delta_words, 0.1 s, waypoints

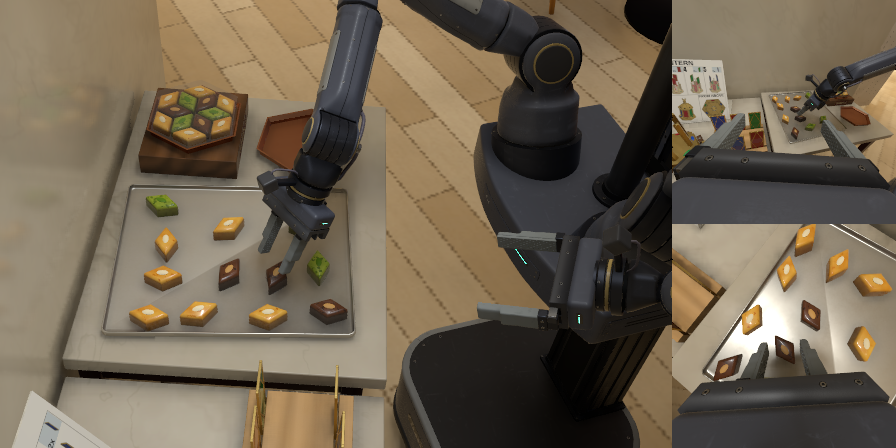R -35 1034 881, -34 89 -29, -64 0 77, 45. L 251 800 666, -90 29 32, 33 -2 94, 110. Base. Camera 1104, 4 73 68, 100 -6 0

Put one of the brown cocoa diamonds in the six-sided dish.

R left 1 down 14 near 1 tipleft 1 close 3 L right 0 tipaway 0 B500500500
